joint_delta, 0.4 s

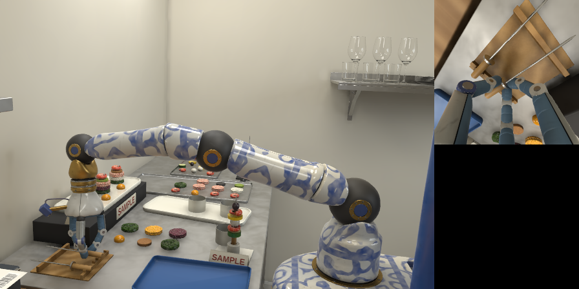R joints -7 66 -10 34 15 84 75, 690 68 38, -7 10 -99, 25 -96 -12, 8, tips 0 -18 146, 7 5 146, -7 5 146. Torso joints 504. Base. Camera 229 900 498, 17 -97 -20, -98 -18 4

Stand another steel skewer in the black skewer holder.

R494288478790479377455492t500514493i486489490m514492491 B500500500
